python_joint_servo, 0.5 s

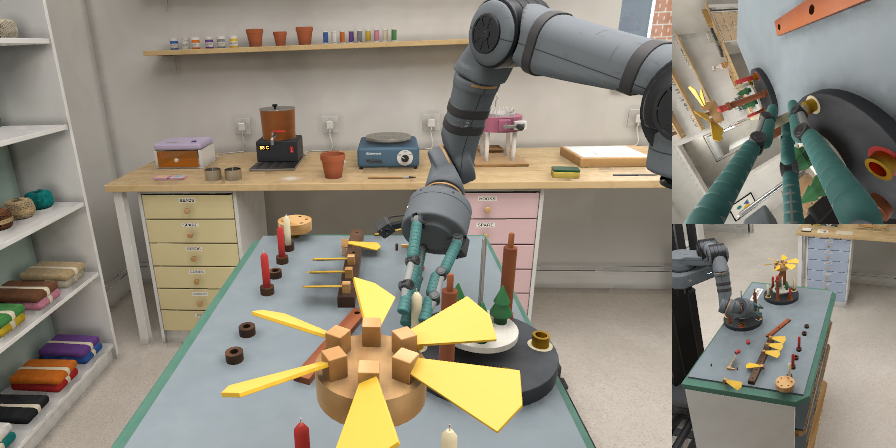R joints -36 63 68 93 18 88 50, 477 166 911, -20 84 -50, 59 -30 -75, 20. Torso joints 811. Base. Camera 196 715 1256, 56 -76 -33, -81 -58 -4
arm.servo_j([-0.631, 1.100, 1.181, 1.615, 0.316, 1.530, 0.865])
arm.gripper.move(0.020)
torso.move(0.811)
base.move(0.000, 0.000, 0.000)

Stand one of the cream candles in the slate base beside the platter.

arm.servo_j([-0.625, 1.090, 1.204, 1.599, 0.320, 1.522, 0.864])
arm.gripper.move(0.000)
